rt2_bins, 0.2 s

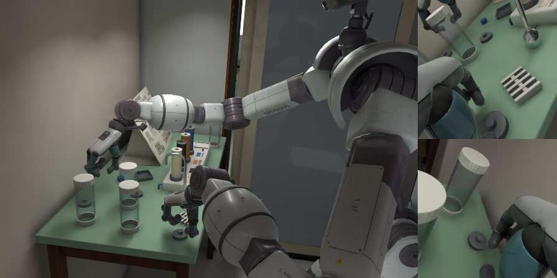R 859 -33 84, 2 4 -100, 54 84 4, 15, tips 24 33 133, 26 83 135, 9 55 92. L 531 137 26, 4 -2 -100, -86 50 -4, 29, tips 24 -24 133, 25 -92 135, 9 -54 93. Base. Camera 315 1028 663, 15 -93 -34, -98 -18 6

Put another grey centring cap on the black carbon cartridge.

0 143 156 114 126 128 157 222 128 128 128 128 128 128 128 128 128 128 128 128 128 128 128 194 128 128 128 128 128 128 128 128 128 128 128 128
